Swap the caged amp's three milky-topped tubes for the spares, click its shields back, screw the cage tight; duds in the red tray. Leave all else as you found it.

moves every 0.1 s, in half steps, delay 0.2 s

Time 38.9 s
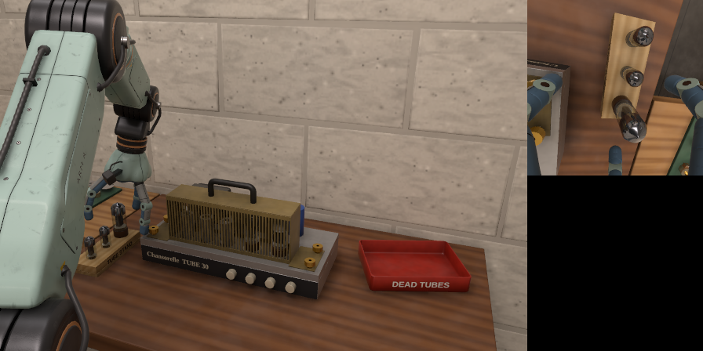C522 R424613474480598494423489563124t500425645i559534647m441534647e443516398

R534502482t500507501
R512500471
R493502472
R487504467t500491499
R486504461t500487499
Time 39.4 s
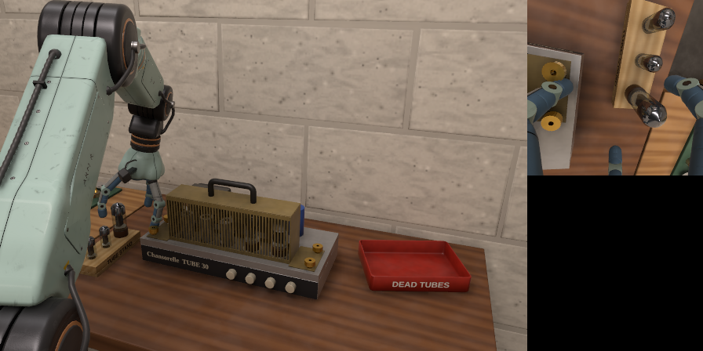C522 R429613474480598495422488562113t500442647i559534647m441534647e445515397

R473502482t500482498
R465502512t500479497
R488500540
R521500546t500501500
R538502515t500506501
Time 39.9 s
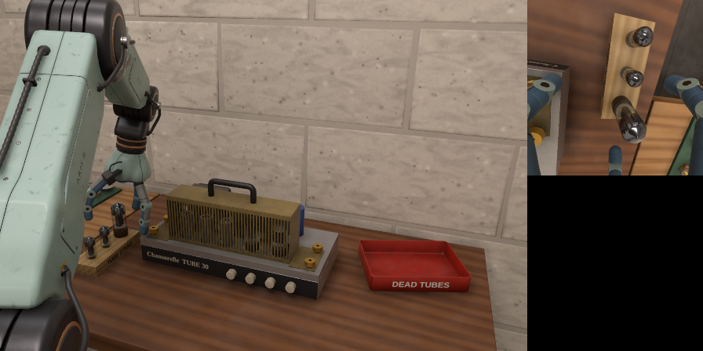C522 R423613472480598494423489563124t500426646i559534647m441534647e443514397

R536502484t500506501
R513500474t500503501
R493502472t500497500
R485504465t500492499
R482502457t500490499
